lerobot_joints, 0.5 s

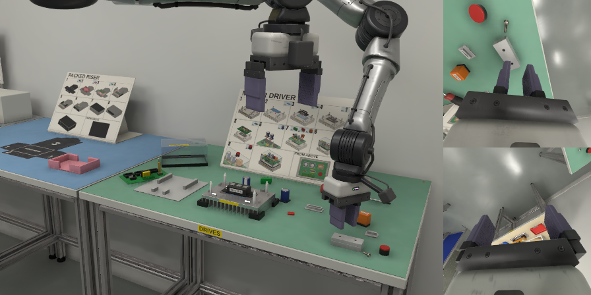R joints 69 23 -84 94 -109 89 -110, 514 -59 1233, 0 0 -100, 0 100 0, 94. L joints 55 29 -117 75 62 -43 -118, 420 209 921, 0 -1 -100, -8 -100 1, 26. Torso joints 690. Base. Camera 1050 -487 1349, -83 49 -28, 50 86 1
{"right_j1.pos": 69.0, "right_j2.pos": 23.3, "right_j3.pos": -84.2, "right_j4.pos": 94.0, "right_j5.pos": -109.4, "right_j6.pos": 88.7, "right_j7.pos": -110.1, "right_grip.pos": 100, "left_j1.pos": 54.9, "left_j2.pos": 29.3, "left_j3.pos": -117.0, "left_j4.pos": 75.3, "left_j5.pos": 62.1, "left_j6.pos": -43.0, "left_j7.pos": -118.5, "left_grip.pos": 27, "t1.pos": 690.2, "forward.pos": 0.0, "left.pos": 0.0, "turn_left.pos": 0.0}

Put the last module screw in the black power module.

{"right_j1.pos": 69.0, "right_j2.pos": 23.3, "right_j3.pos": -84.1, "right_j4.pos": 94.0, "right_j5.pos": -109.3, "right_j6.pos": 88.7, "right_j7.pos": -110.1, "right_grip.pos": 100, "left_j1.pos": 51.7, "left_j2.pos": 20.2, "left_j3.pos": -112.3, "left_j4.pos": 47.6, "left_j5.pos": 82.0, "left_j6.pos": -40.8, "left_j7.pos": -153.7, "left_grip.pos": 27, "t1.pos": 690.3, "forward.pos": 0.0, "left.pos": 0.0, "turn_left.pos": 0.0}
